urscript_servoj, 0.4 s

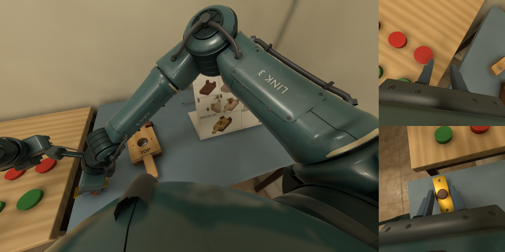R joints 108 -13 -121 97 -93 19 26, 316 231 59, 0 61 -80, 100 -1 0, 36. L joints 54 78 -61 126 48 -75 -110, 457 364 90, 54 18 -82, 32 -95 0, 37. Torso joints 399. Base. Head -18 48. Camera 104 -24 465, 64 -21 -74, -31 -95 0
servoj([1.8767, -0.2269, -2.1123, 1.6851, -1.6176, 0.3255, 0.4525]) # right
rq_move(172) # right
servoj([0.9348, 1.3578, -1.0712, 2.1931, 0.8292, -1.3026, -1.9276]) # left
rq_move(170) # left
set_torso([0.399])
set_base([0.000, 0.000, 0.0000])
set_head([-0.3135, 0.8388])

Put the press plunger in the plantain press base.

servoj([1.8767, -0.2274, -2.1126, 1.6847, -1.6162, 0.3252, 0.4516]) # right
rq_move(225) # right
set_head([-0.3121, 0.8379])
